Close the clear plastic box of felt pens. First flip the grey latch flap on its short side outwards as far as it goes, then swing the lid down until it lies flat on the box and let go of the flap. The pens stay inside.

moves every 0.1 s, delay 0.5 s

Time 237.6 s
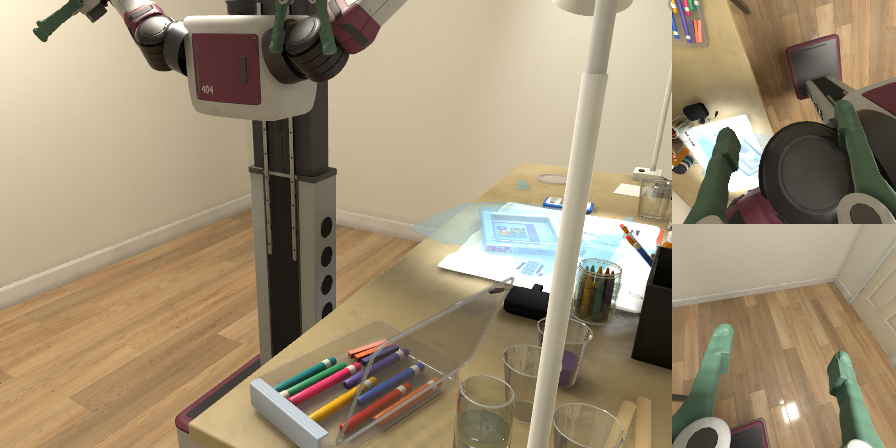C520 R351506540435558451448513584100e360472619 L484514506500600500416500554100e544464511

hold
L500500499
L500501495499500500500
L501502488497499501500
L501504481496498501500
L501506472495497501500
L500508464493495502500
L498510458491493504500
L497512452490492505500
L495515446490490507500
L493519442490486508500
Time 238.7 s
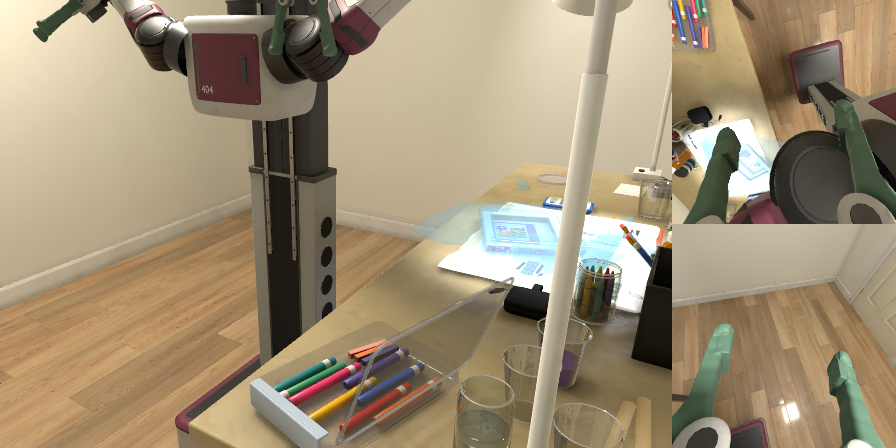C520 R351506540435558451448513584100e360472619 L484514502499600497415501553100e545466507

L492523439489483509500
L492527438489481510500e497547465
L493531438490479511500e495557464
L494537439491476511500
L496541443492474511500
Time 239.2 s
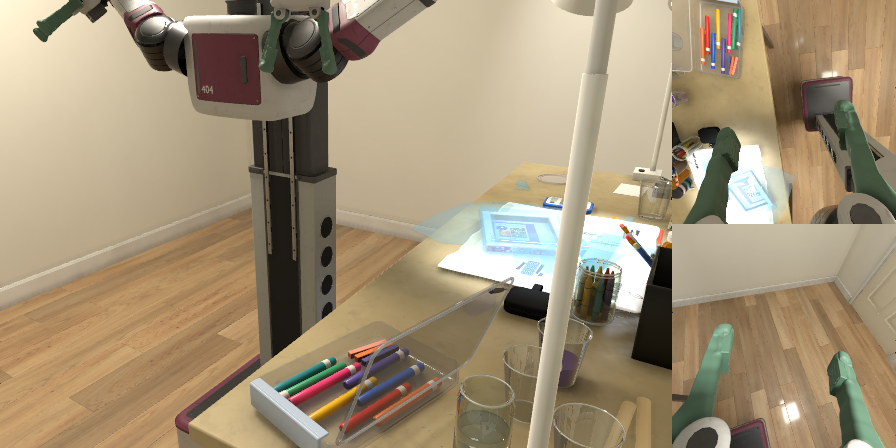C520 R351506540435558451448513584100e359472619 L483521477492598481408501540100e546478489

L499544449493473510500
L503548457495472509500
L506550464496472508500
L508551471496473507500
L510550479497474505500
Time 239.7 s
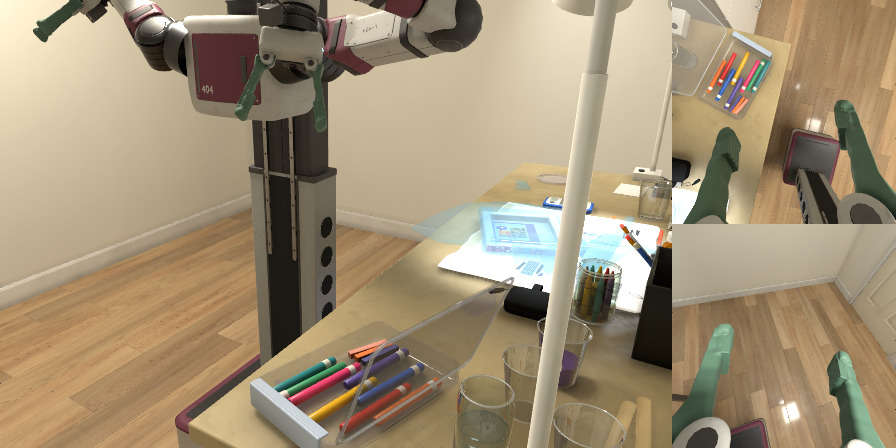C520 R351506540435558451448513584100e359473619 L479537443485591461401486505100e544504472

L511547486497476503500
L511543492498479502500
L510537497499482502500
L509531500499485501500
L507524501499488500500
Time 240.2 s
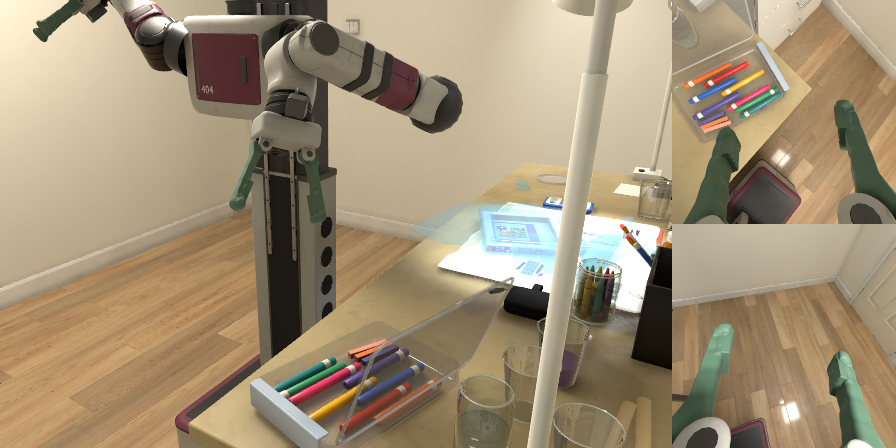C520 R351506540435558451448513584100e360472619 L480561422493586449412470463100e537534469

L504516501499492500500
L502508501
L501502501500499500500
hold
hold
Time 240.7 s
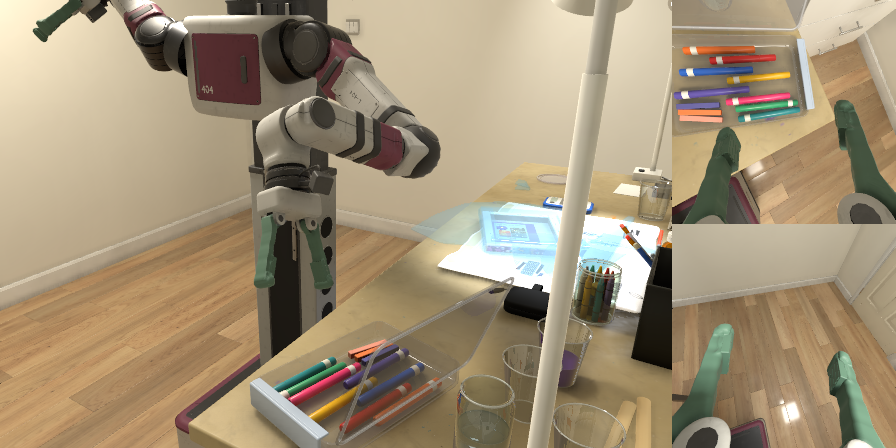C520 R351506540435558451448513584100e360472619 L486586416510584447437464431100e531553475

L500500500
L500501499501500500460
L499503497504500499460
L497506494507500499460
L495509492510500500460
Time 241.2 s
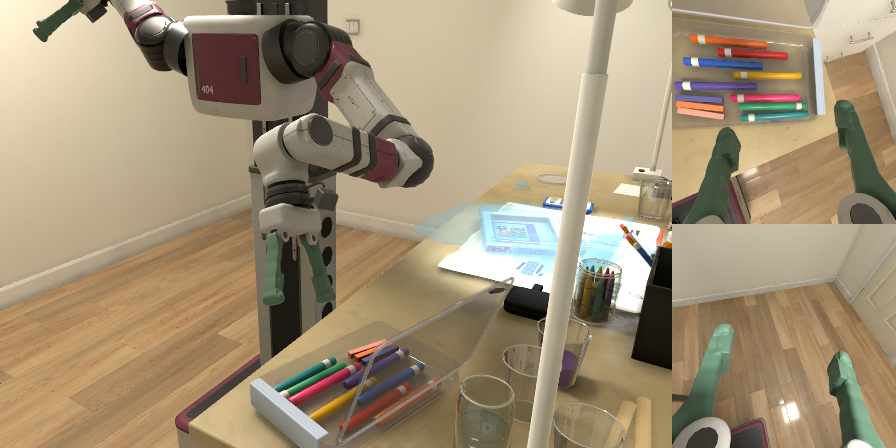C520 R351506540435558451448513584100e360472619 L488591417514584447442464427100e530556477

L494512490513501500460
L494513489514501499460
L494514490513501499467
L495514491512500499500
L496514492510500500500
L496515494508501500500
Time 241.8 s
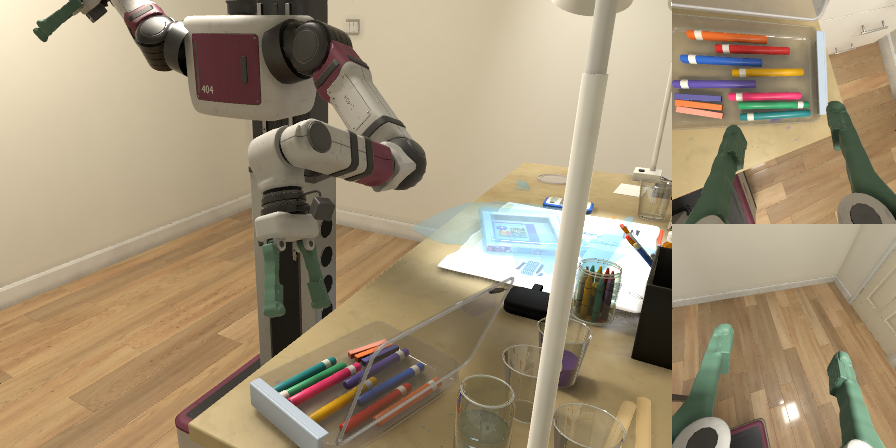C520 R351506540435558451448513584100e360472619 L487593415515587454442470424086e525557474

L498515496506501499500
L500516497503500500500
L501516497
L501514499
L501510500500500500503
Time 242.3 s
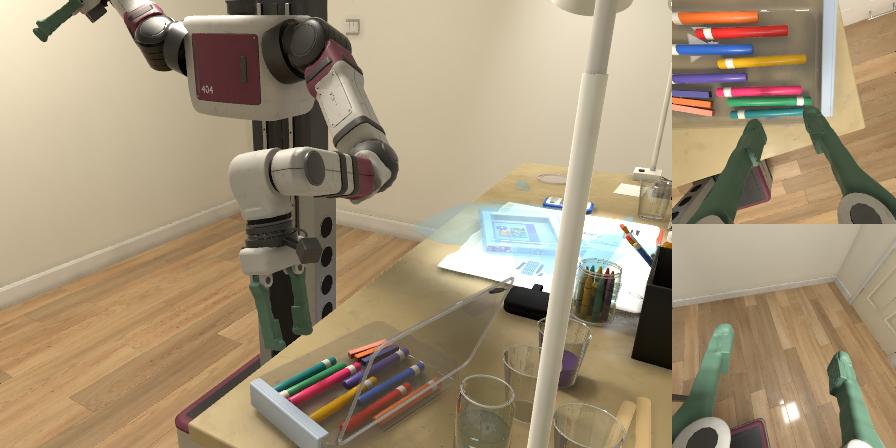C520 R351506540435558451448513584100e360472619 L484601409516596479441492419040e513556466

L500507499
L499506498499500500511
L498506497
L497506496500500500520
L497507496
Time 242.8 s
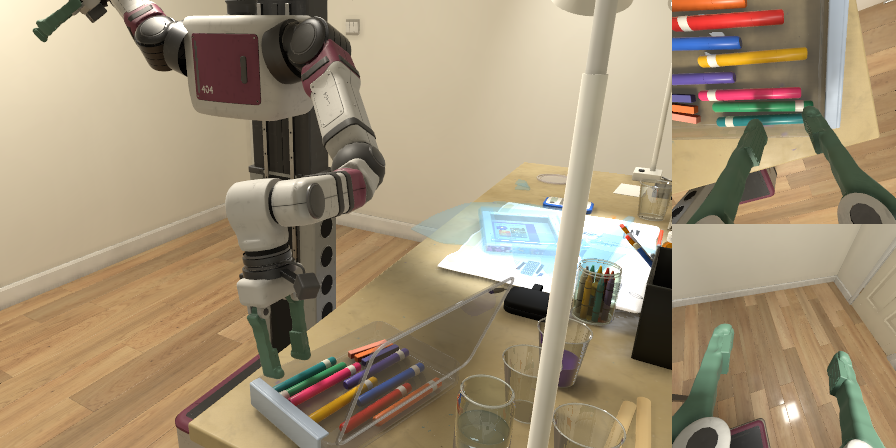C520 R351506540435558451448513584100e360472619 L483609407516597484441497419040e508557466

L497507495500499500522
L497507495
L498507496500499501517
L498507496
L497507495500500501513
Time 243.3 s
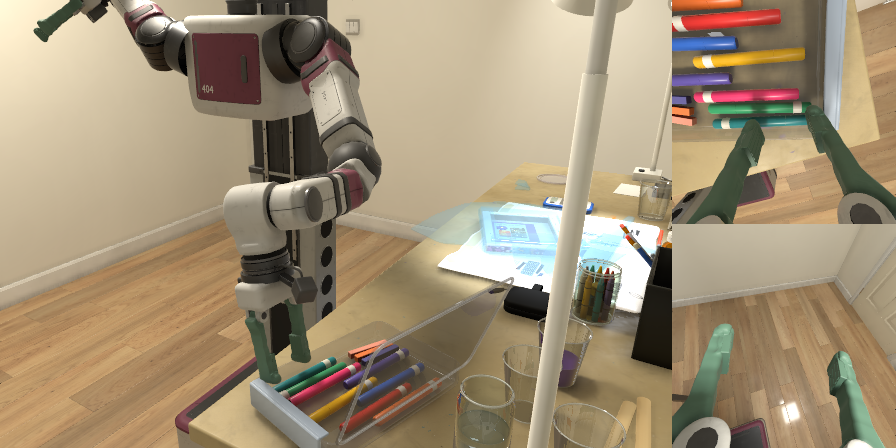C520 R351506540435558451448513584100e359472619 L483610406516597484441497420046e506556465

L498507496
L498507496
hold
hold
hold
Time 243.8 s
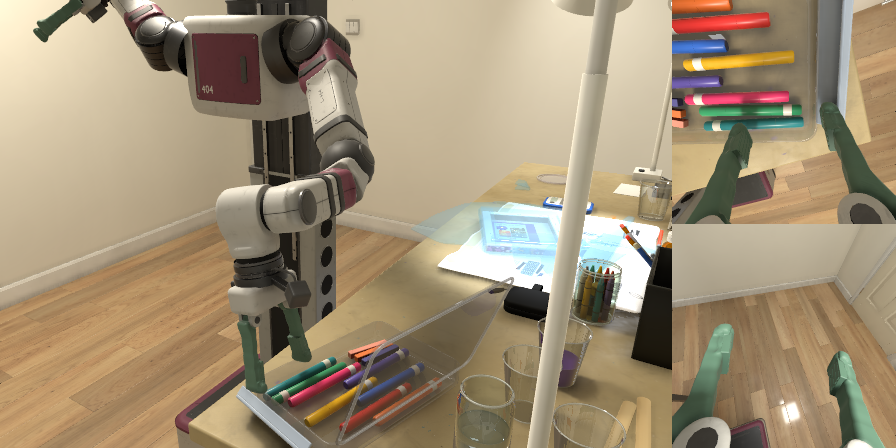C520 R351506540435558451448513584100e360472619 L481610404516597484441497420074e503555463

hold
L503499500499499500492
L506490503
L506481502499498501489
L506474501498495503482
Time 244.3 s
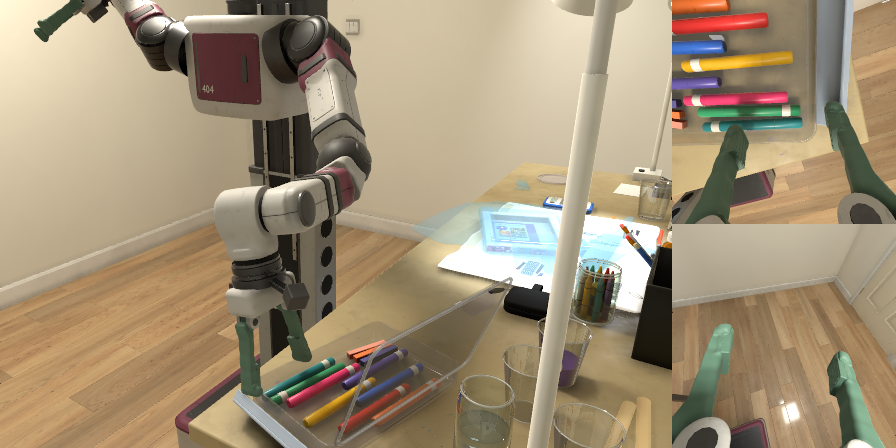C520 R351506540435558451448513584100e360472619 L480610403516597485441497420083e502554462

L511464498494486508500
L518457495491477512481
L526457492490474514500
L532459489489473514490
L535462487489473514500
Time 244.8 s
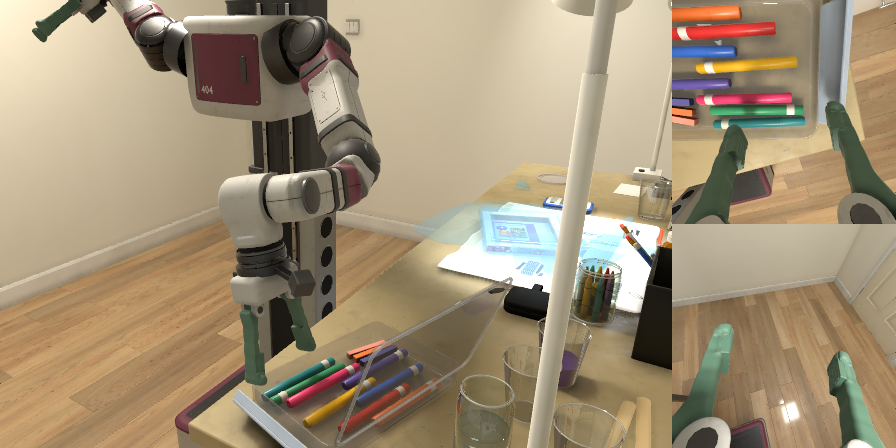C520 R351506539435558451448513584100e360472619 L482605403516597484443495418082e506554463

L536466485490474514493
L538470482490474514500
L541473479489473514500
L542478475489473514500
L540484472489475514500
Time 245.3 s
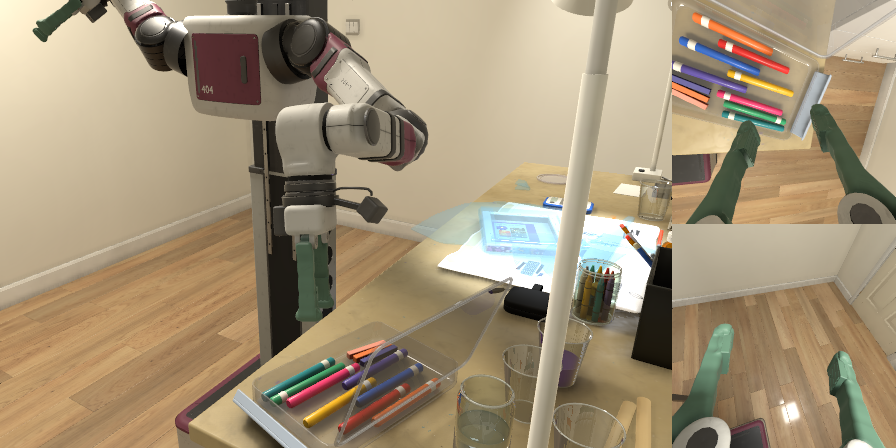C520 R351506539435558451448513584100e360472619 L493585400504596472480473406056e524543464

L531492475491480511500
L521498481494486507500
L510500489497493503500
hold
hold
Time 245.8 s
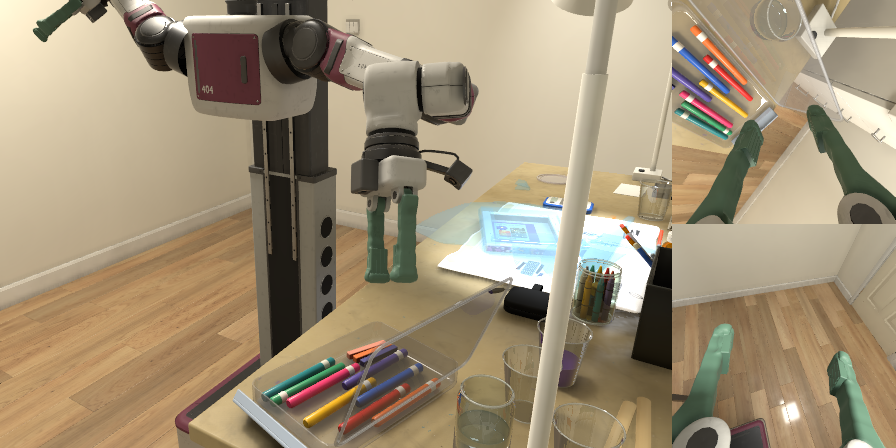C520 R351506540435558451448513584100e359472619 L515568390498589454537458417049e540528469

hold
L504511498
L507522495500499500500
L507524494
L505518495500500500486
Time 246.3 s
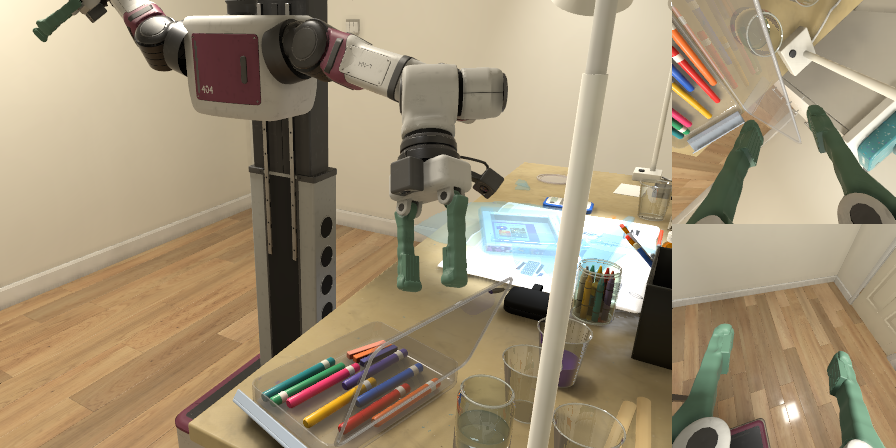C520 R351506540435558451448513584100e359472619 L525566381498584445559457432049e540526469

L499508502
L491500510499500499484
L485495518
L481493523
L479493525500500500500
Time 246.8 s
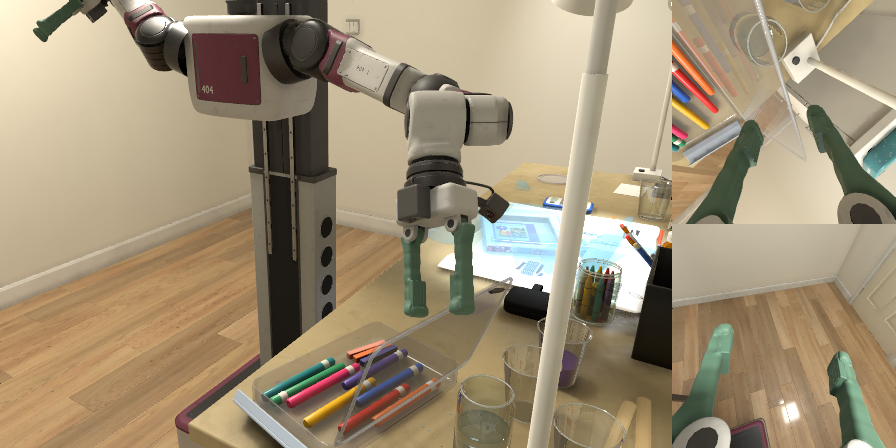C520 R351506540435558451448513584100e360472619 L527573379499584445560457433049e538530468

L478495525499500499500
L478498524
L478503524
L476512528500500500500
L473521531499500499500
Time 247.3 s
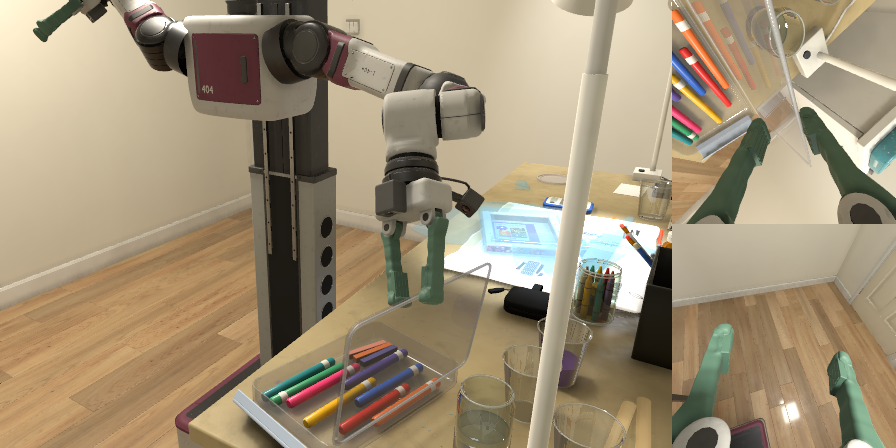C520 R351506540435558451448513584100e360472619 L520573387499583444559455433033e542530472

L473528530
L476533526500500499500
L481536522
L484536518500500500500
L488533513
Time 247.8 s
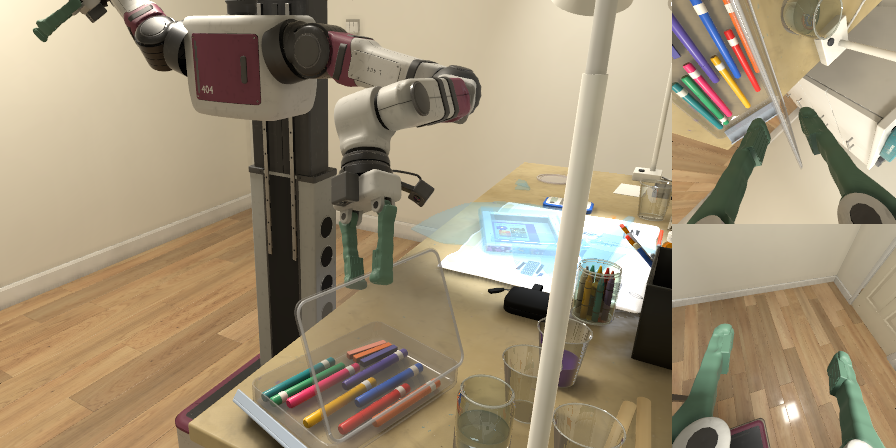C520 R351506540435558451448513584100e360472619 L507576402501582442559453434033e547528477

L492529509500501499500
L495524506
L497520504500500500500
L497514504
L497508505
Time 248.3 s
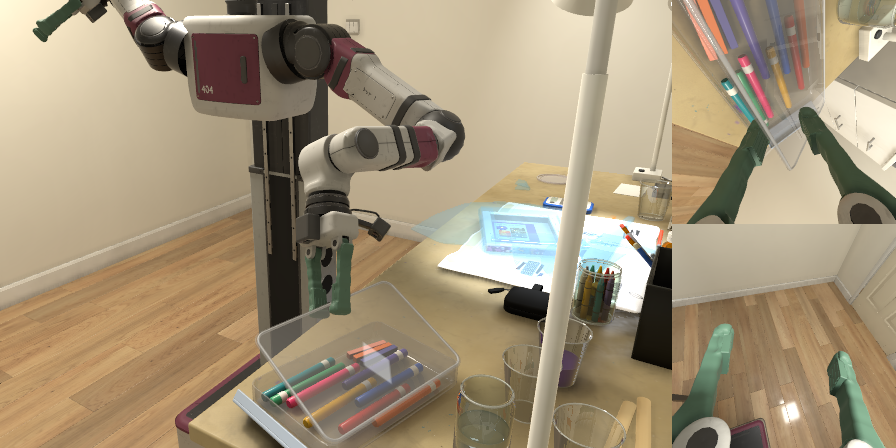C520 R351506540435558451448513584100e360472619 L496595414502581441558451435033e543546483

L496504504499500500500
L497502503
L497501503
L497502503
hold
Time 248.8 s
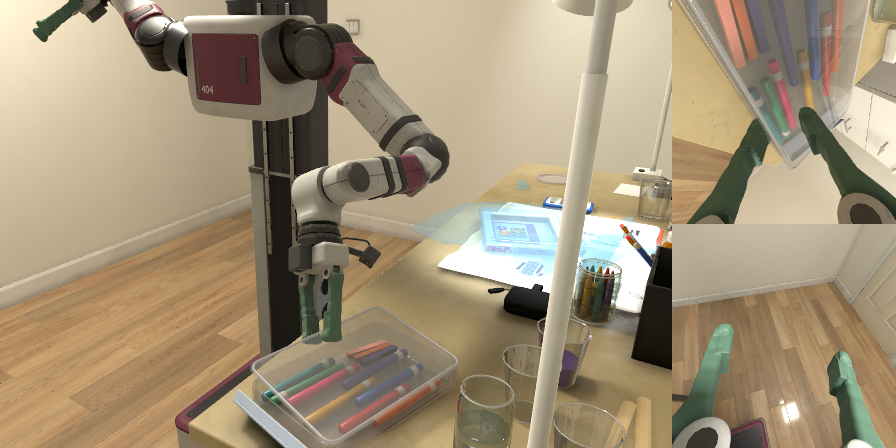C520 R351506540435558451448513584100e360472619 L494606417502581441558451435033e538558488

hold
hold
L499495502500500500510
L498489503500500500532
L498479503
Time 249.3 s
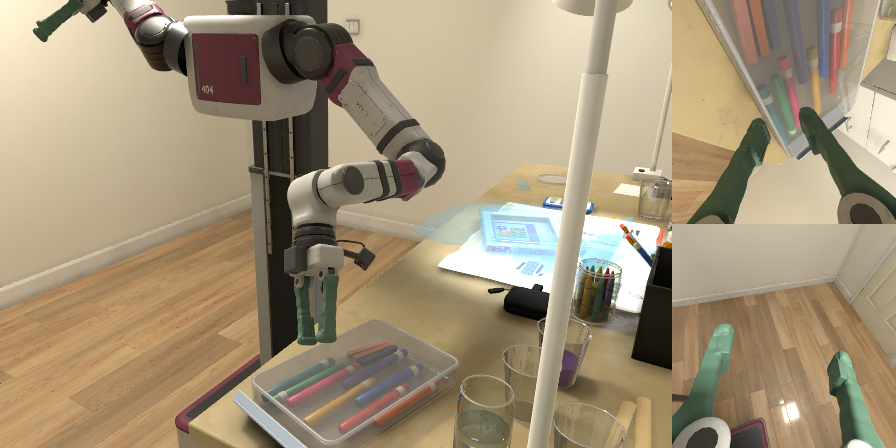C520 R351506540435558451448513584100e360472619 L492607419502580440558450435033e537560490

L498471501500500500540
L499463500500500500540
L500458500501500500540
L500460500500500499540
L500465500500500499537
L500475500
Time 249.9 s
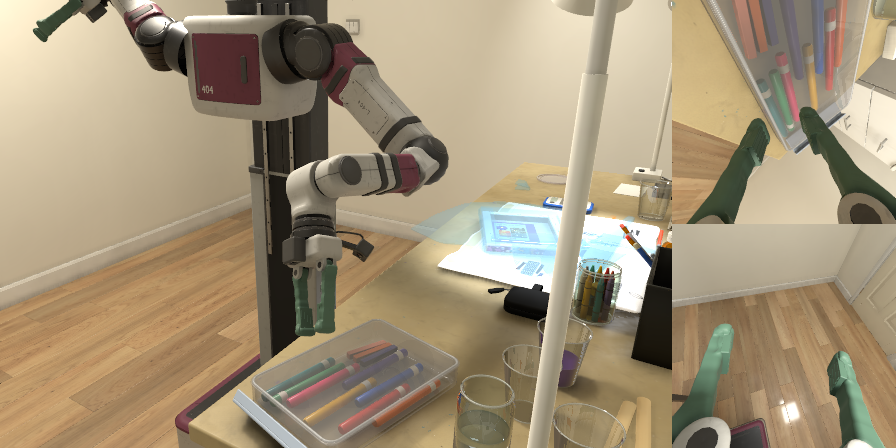C520 R351506540435558451448513584100e360472619 L492602420502580440558450435037e539557488

L500484499
L500492499
hold
hold
hold
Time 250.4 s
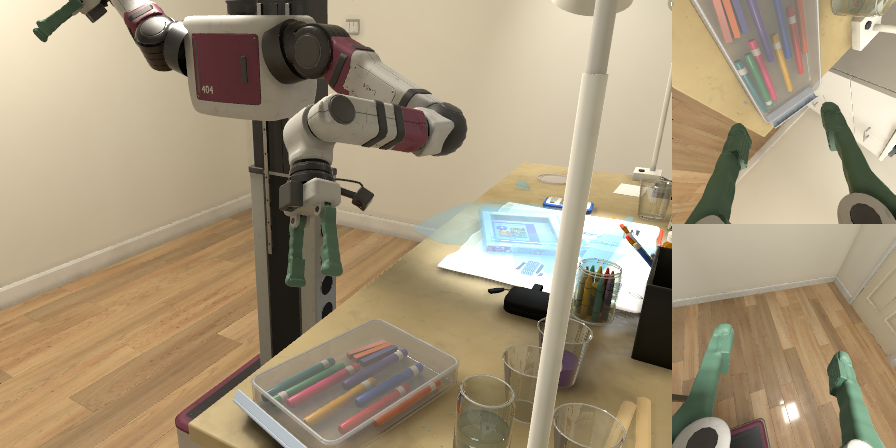C520 R351506540435558451448513584100e360472619 L491581420503580440557450435081e543541479

hold
hold
hold
hold
hold
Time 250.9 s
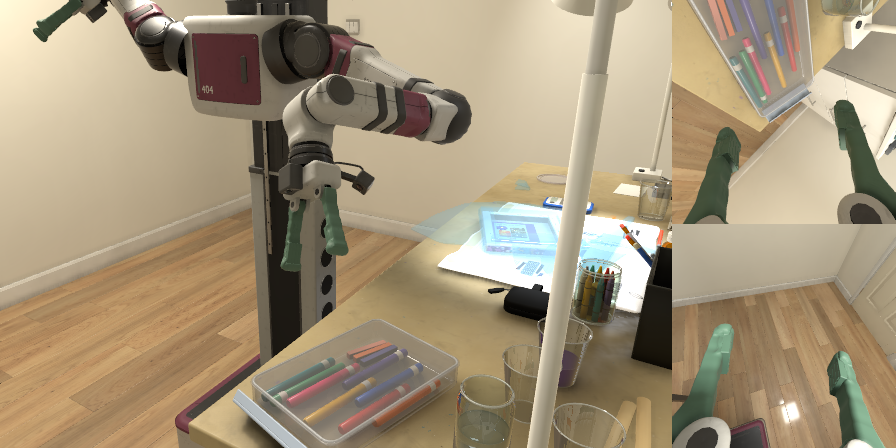C520 R351506540435558451448513584100e360472619 L491577420503580441557450435100e544537477

hold
hold
hold
hold
hold
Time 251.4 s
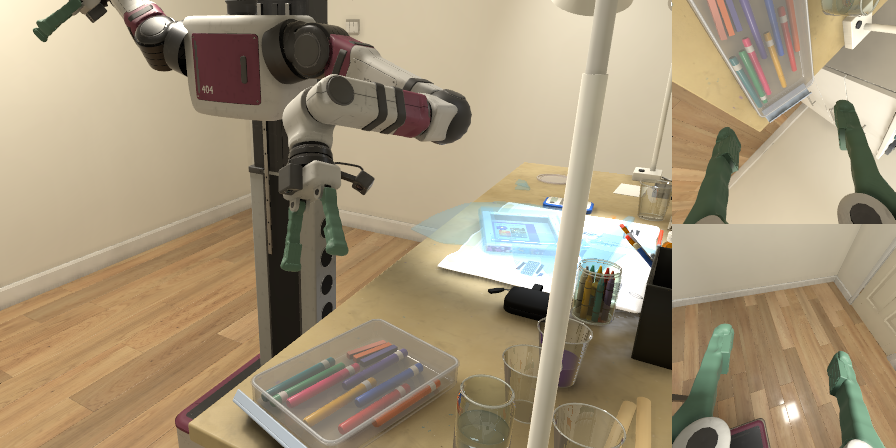C520 R351506540435558451448513584100e360472619 L491577420503580440557450435100e544537477

done
